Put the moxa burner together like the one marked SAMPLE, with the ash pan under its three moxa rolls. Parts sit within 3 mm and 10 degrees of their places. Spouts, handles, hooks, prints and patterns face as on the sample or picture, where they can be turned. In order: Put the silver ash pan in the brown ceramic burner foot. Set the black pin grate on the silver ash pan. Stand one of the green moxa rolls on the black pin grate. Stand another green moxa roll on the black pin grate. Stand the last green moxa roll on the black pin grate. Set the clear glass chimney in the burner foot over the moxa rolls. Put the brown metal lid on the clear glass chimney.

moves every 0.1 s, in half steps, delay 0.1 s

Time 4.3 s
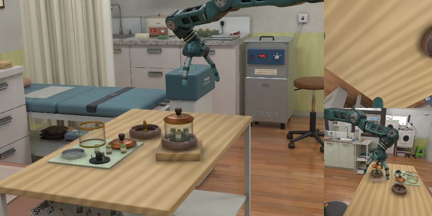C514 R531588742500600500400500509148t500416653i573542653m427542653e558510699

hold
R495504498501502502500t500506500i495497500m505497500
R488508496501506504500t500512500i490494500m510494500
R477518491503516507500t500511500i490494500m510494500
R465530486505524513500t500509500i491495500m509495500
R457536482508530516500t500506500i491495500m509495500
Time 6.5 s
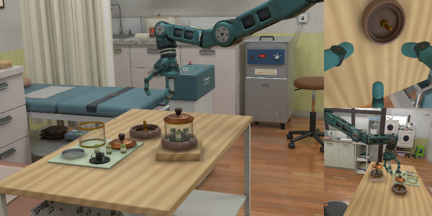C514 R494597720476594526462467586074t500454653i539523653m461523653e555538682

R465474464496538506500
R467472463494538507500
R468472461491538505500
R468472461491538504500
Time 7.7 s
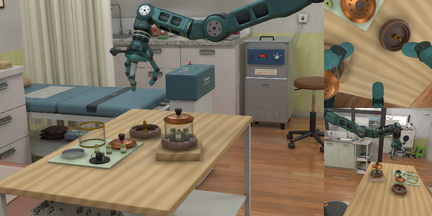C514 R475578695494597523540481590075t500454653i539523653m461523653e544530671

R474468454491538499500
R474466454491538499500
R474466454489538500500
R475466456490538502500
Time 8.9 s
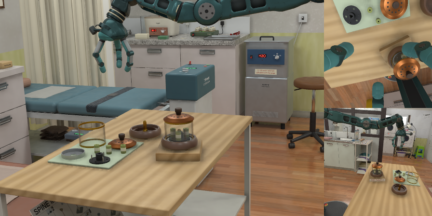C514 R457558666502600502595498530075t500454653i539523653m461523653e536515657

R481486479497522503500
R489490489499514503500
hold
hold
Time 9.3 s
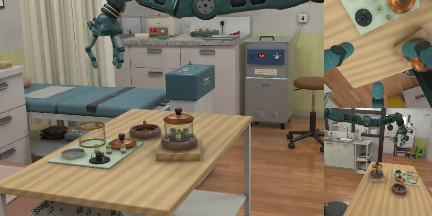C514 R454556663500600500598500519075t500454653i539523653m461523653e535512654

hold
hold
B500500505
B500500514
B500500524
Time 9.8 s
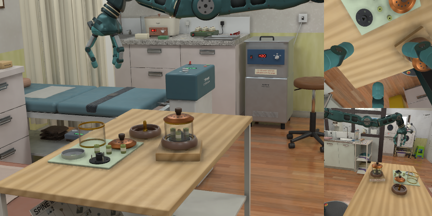C514 R454556662500600500598500520075t500454653i539523653m461523653e535513653

R499500496 B500500533
B500500542
R501500496 B500500551
R501500496 B500500558
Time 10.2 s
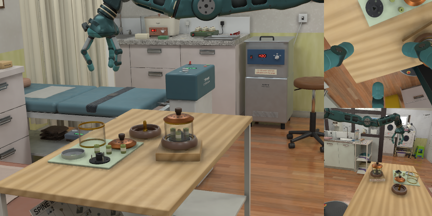C514 R452556639500600500595500532075t500454653i539523653m461523653e534512641

B500500565
B500500571
B500500576
B500500580
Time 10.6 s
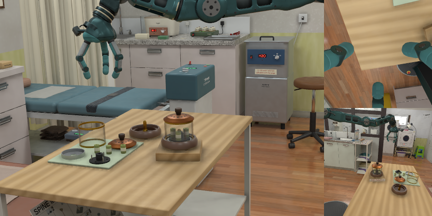C514 R455556607500600500588500547075t500454653i539523653m461523653e535513620

B500500583
R500500498500498502500 B500500586
B500500587
R502500498500500500500 B500500587
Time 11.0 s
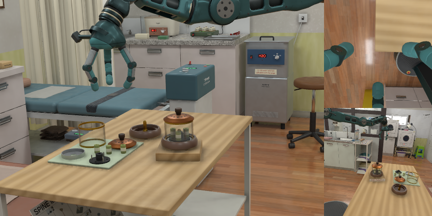C514 R470556559500600500571500570075t500454653i539523653m461523653e542513596

B500500586
B500500584
B500500581
B500500576
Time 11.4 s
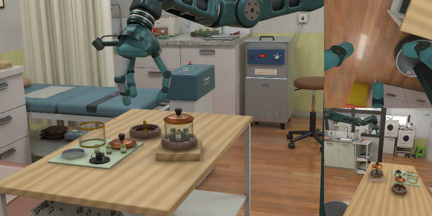C514 R493556521500600500553500585075t500454653i539523653m461523653e555513574

R499500502 B500500571
B500500564
R498500503 B500500557
B500500550
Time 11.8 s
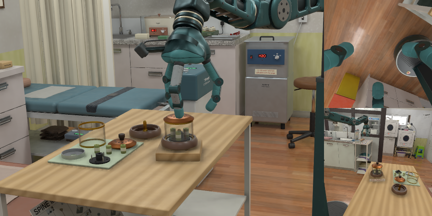C514 R518556496500600500536500593075t500454653i539523653m461523653e568513559

B500500542
R499498502 B500500533
B500500524
B500500514
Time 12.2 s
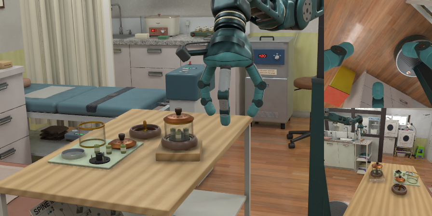C514 R532556484500600500527500596075t500454653i539523653m461523653e576513553

R496500502
B502500495
B504500486
B507500476
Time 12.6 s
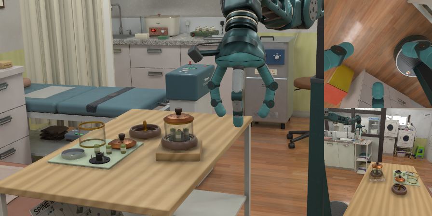C514 R531556485500600500527500596075t500454653i539523653m461523653e575513552

R497502500 B509500467
B511500459
R496502502 B513499452
B516499445
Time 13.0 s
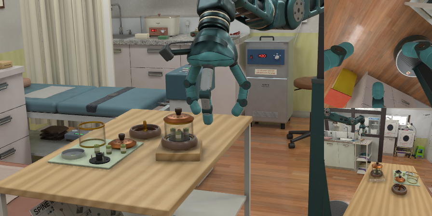C514 R512556494500600500537500593075t500454653i539523653m461523653e564513556

B518499439
B520499433
R497500501 B521499427
R499500502500502500500 B522498422
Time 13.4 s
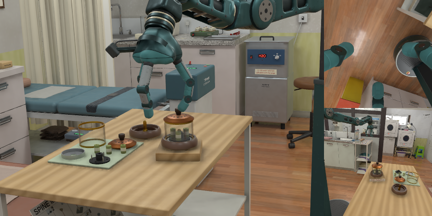C514 R487556510500600500552500586075t500454653i539523653m461523653e545513565

R498500504 B523498418
B524498415
B525498415
B525498413
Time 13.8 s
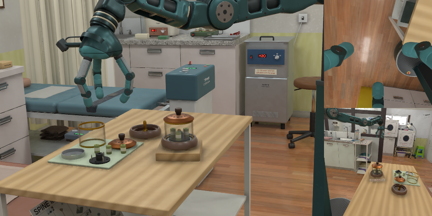C514 R452556547500600500573500568075t500454653i539523653m461523653e525513582

B525498413
B525498413
B525498414
B524498417
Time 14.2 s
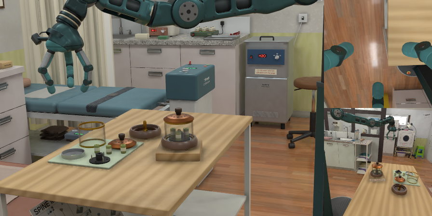C514 R429556588500600500588500548075t500454653i539523653m461523653e508513604

B523498421
B521498426
B520498431
B518498436
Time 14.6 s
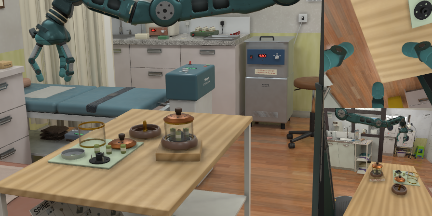C514 R418557623500600500595500530075t500454653i539523653m461523653e499513626

R501498498 B517498443
B515499450
B512499458
R501500497 B510499466
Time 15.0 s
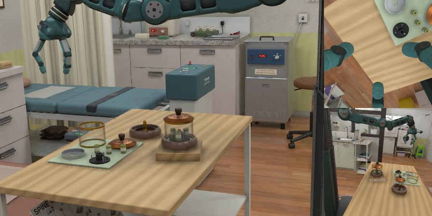C514 R415556655500600500599500513075t500454653i539523653m461523653e495513641

B507499473
R501498497 B505499482
R500500496500498500500 B502499491
R500498496
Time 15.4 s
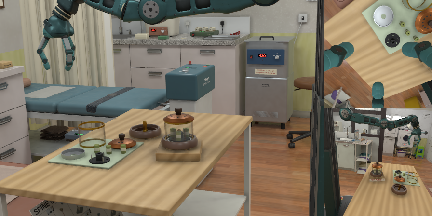C514 R415556665500600500600500508075t500454653i539523653m461523653e494513647

hold
hold
hold
hold
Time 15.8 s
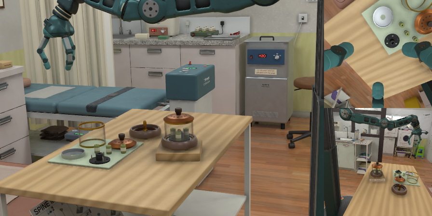C514 R415556665500600500600500508075t500454653i539523653m461523653e494513647

R500502500 B500500500
R500508500e500508500
R500518500e500518500
R500530500e500530500
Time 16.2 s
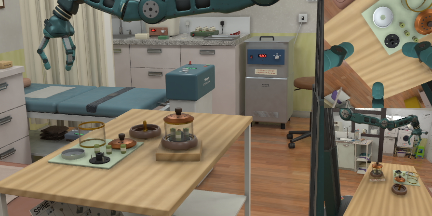C514 R415558665500600500600500508075t500454653i539523653m461523653e494515647

R500540500e500540500
R500550500e500546500
R500554500e502548499
R500544500e500542500
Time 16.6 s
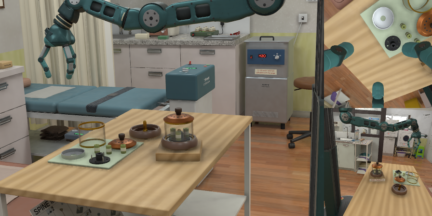C514 R415567665500600500600500508075t500454653i539523653m461523653e494524647

R500538500e500540500
R500536500e500538500
R500538500e500538500
R500536500e500538500
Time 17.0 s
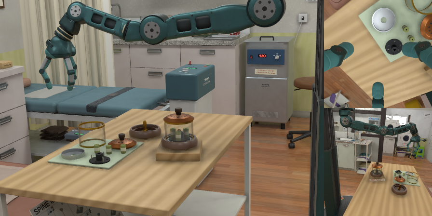C514 R415575665500600500600500508075t500454653i539523653m461523653e494532647

R500538500e500538500
R500538500e500538500
R500538500e500538500
R500540500e500540500
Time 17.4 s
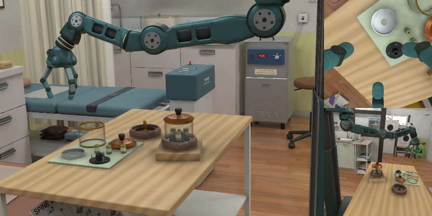C514 R415584665500600500600500508075t500454653i539523653m461523653e494540647

R500538500e500540500
R500540500e500542500
R500542500e500544500
R500544500e500544500
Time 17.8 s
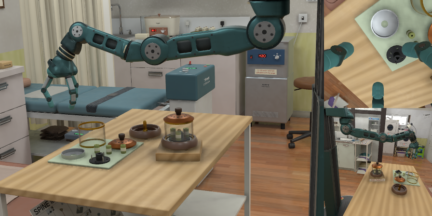C514 R415592665500600500600500508075t500454653i539523653m461523653e494548647

R500544500e500544500
R500544500e500544500
R500542500e500542500
R500534500e500538500
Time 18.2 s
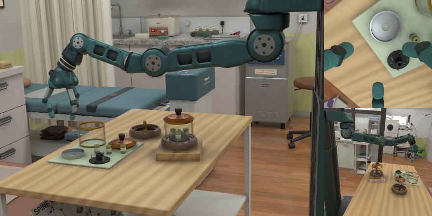C514 R415600665500600500600500508075t500454653i539523653m461523653e494557647

R500520500e498526501
R500508500
hold
hold
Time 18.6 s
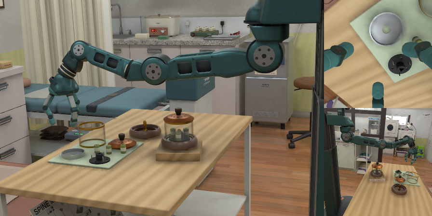C514 R415604665500600500600500508075t500454653i539523653m461523653e494561647

hold
hold
R501508502
R503516505500504500500
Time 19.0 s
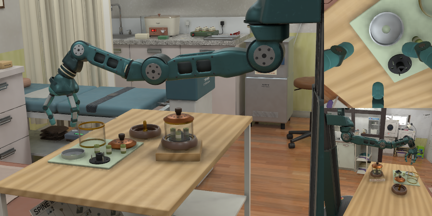C514 R415605665500600500600500508075t500454653i539523653m461523653e494561647

R504538512500512500500
R505556518500518500500
R507572521500524500500
R507574521500526500500
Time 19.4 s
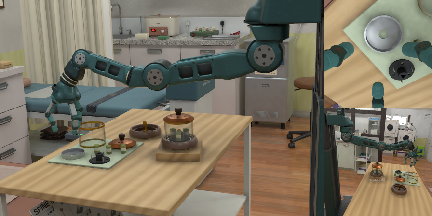C514 R416615668500600500600500497075t500454653i539523653m461523653e496567648

R505560518500520500500
R505538513500510500500
R502516508501504502500
hold
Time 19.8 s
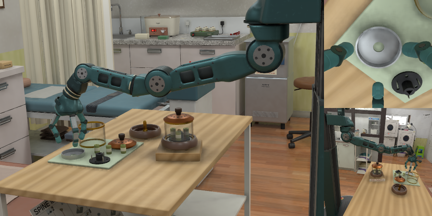C514 R417624671500600500599500487075t500454653i539523653m461523653e497572648

hold
hold
R499508498
R499516498
R499530498
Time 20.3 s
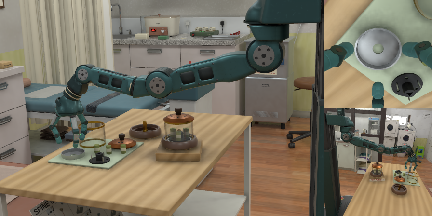C514 R417625671500600500599500487075t500454653i539523653m461523653e497572648

R500536500
R500532500
R500522500
R500510500
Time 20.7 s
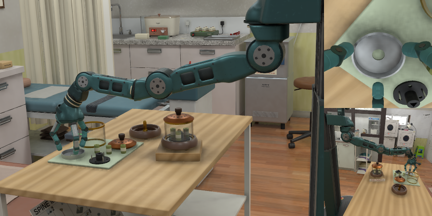C514 R417631671500600500599500487075t500454653i539523653m461523653e497572648

hold
hold
Rt500506500m505497500
Rt500512500m510494500
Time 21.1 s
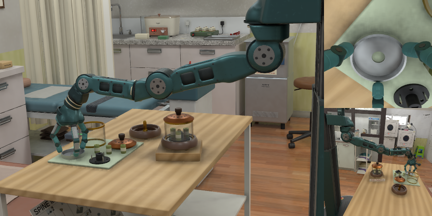C514 R417632671500600500599500487073t500455653i539523653m461522653e497573648

Rt500502499i496498499m503498499
Rt500506498i488493498m509495498
Rt500506498i486492497m510494497
Rt500508498i486492497m511494497
Rt500509498i485492497m512493497
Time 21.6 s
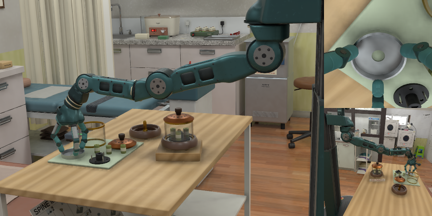C514 R417632671500600500599500487064t500461652i537521652m466520652e497573648

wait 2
R500500500
R500490500e498482501
R500476500e497468499
R498458501500500500500e498454501
R502450499e498460501
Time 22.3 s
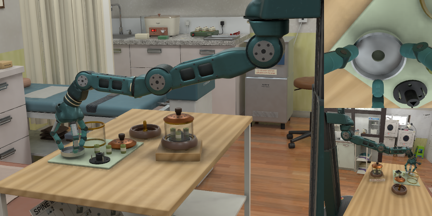C514 R417627671500600500599500487064t500461652i537521653m466520652e497567648

R500444500e500458500
R500448500e500458500
R500456500e500458500
R500458500e500458500
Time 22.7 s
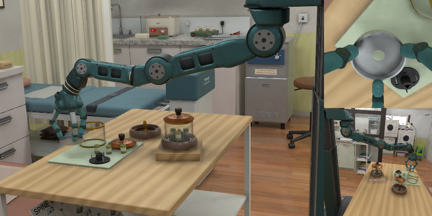C514 R417616671500600500599500487064t500461652i537521653m466520652e497559648

R500460500e500458500
R500460500e500460500
R500462500e500462500
R500464500e500462500
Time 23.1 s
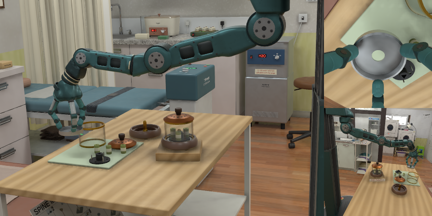C514 R417608671500600500599500487064t500461652i537521653m466520652e497550648

R500464500e500462500
R500462500e500462500
R500462500e500462500
R500462500e500464500
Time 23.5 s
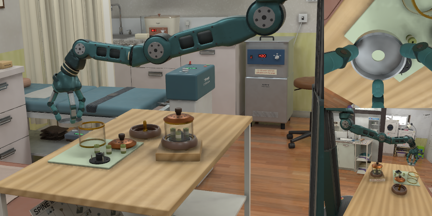C514 R417600671500600500599500487064t500461652i537521653m466520652e497542648

R500466500e500466500
R500468500e502466499
R502478499e500464500
hold
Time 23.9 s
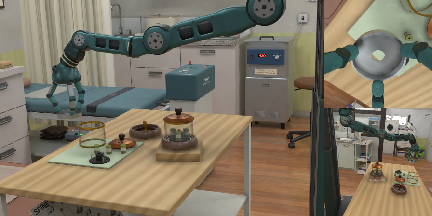C514 R417594671500600500599500487064t500461652i537521653m466520652e497535648

hold
R500500500
hold
hold
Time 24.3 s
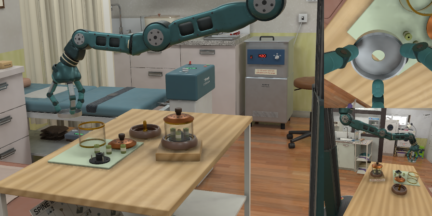C514 R417595671500600500599500487064t500461652i537521653m466520652e497534648

R505490504
R512482510
R527482526
R546488541
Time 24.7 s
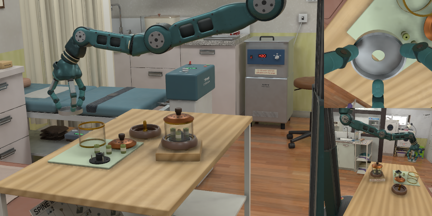C514 R419592673500600500599500487064t500461652i537521653m466520652e499539649

R564500559
R576510569
R582518575
R582524575
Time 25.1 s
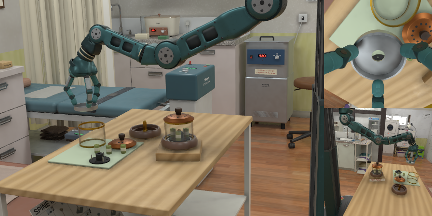C514 R434593686500600500599500487064t500461652i537521653m466520652e508553655

R581528573
R580530571
R580530571500502500500
R578532572
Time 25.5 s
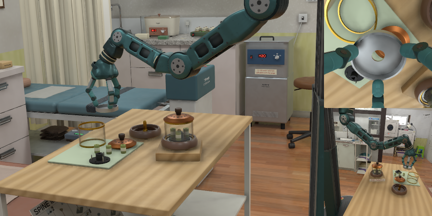C514 R452600703500600500599500486064t500461652i537521653m466520652e519562662

R578534572
R578536572
R578536572
R577538570
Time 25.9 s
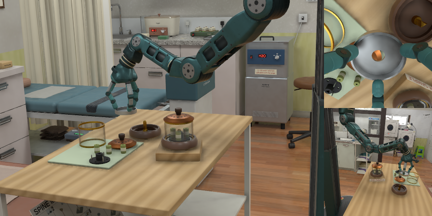C514 R466607716500600500599500486064t500461652i537521653m466520652e529566668

R569534563
R559532553
R542524537
R527518522
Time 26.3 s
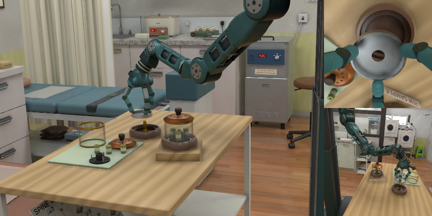C514 R479614727500600500599500486064t500461652i537521653m466520652e536567673

R512508510
hold
hold
hold
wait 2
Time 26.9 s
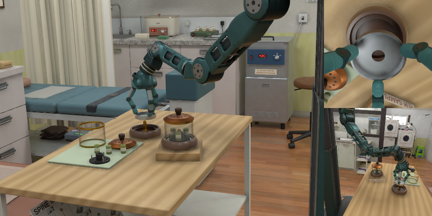C514 R480615729500600500599500486064t500461652i537521653m466520652e537567674

hold
R500498500
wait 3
R495504503
R490512503
R492528502502498499500
R496542502
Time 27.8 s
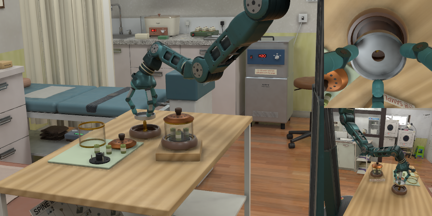C514 R479616729500600500599500486064t500461652i537521653m466520652e536566674

R500546500
R500542500
R502532499
R500522500
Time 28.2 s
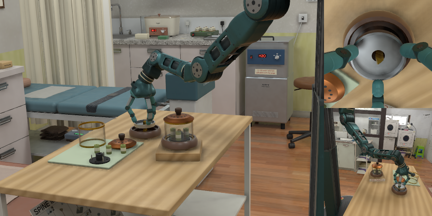C514 R479625729500600501599500487064t500461652i537521653m466520652e536566674

R500510500
hold
hold
R502502499
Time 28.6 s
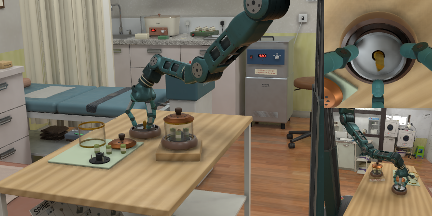C514 R479627729500600501599500487064t500461652i537521653m466520652e536566674

R502504499
R502508499
R500512500
R500516500
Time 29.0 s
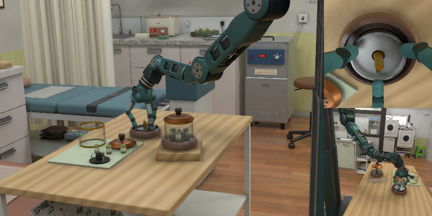C514 R479629729500600501599500487064t500461652i537521653m466520652e536566674

R500516500
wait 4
R499502498
Rt500505499i489494498m508495498
Rt500499500i496497499m502499499
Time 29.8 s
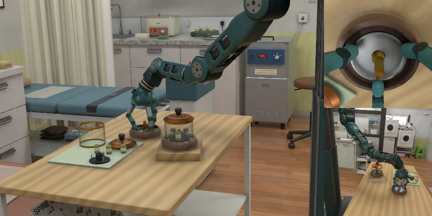C514 R479631729500600501599500487064t500461652i537521653m466520652e536566674

Rt500496500i500500499m497502500
Rt500495500i501500499
Ri501501500m496502501
R502500499m495503501
R502490499
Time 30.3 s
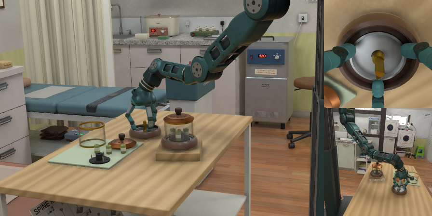C514 R479631729500600501599500487068t500457652i538522652m465520652e536566674

R499476498t500502501i498499501m500500501
R498452496500498500500t500508500i493496500m507496500
R495434491500494500500t500512500i490494500m511494500
R486428473500486500500t500512500i489494500m511494500
